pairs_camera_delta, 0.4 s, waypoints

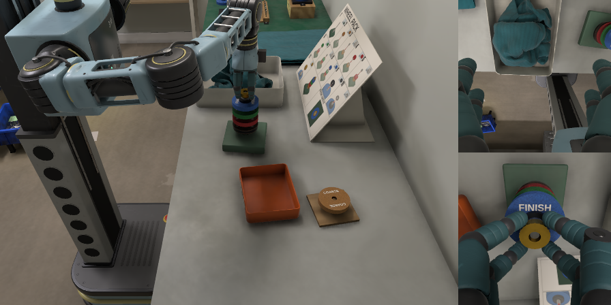R 45 -169 1001, 3 75 66, 12 -66 74, 14, tips 19 -14 131, 19 15 131, -19 16 131, -19 -16 131. L 47 -498 1040, 3 75 66, -1 66 -75, 112, tips 19 66 131, 19 -66 131, -19 -66 131, -19 66 131. Base. Camera 716, -3 -75 -66

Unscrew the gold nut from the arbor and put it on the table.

R: position x=+0 y=+0 z=+0 rotation rx=-0.8 ry=-17.3 rz=-15.2 grip=-14 thumb thumb_x=+0 thumb_y=+6 thumb_z=-2 index index_x=+0 index_y=-10 index_z=-3 middle middle_x=+0 middle_y=-9 middle_z=-3 ring ring_x=+0 ring_y=+10 ring_z=-3 | L: position x=+0 y=+0 z=+0 | base forward=+0 left=+0 turn_left=+0.0
